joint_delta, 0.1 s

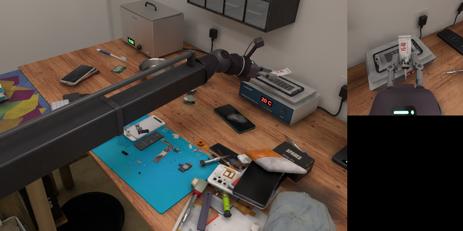R joints -6 284 279 -57 -37 -117, 1251 33 148, 85 -42 -33, -44 -90 0, 26. Torso joints 473. Camera 420 -499 661, 50 63 -59, 79 -62 1

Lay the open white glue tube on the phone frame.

R504521521548510453494
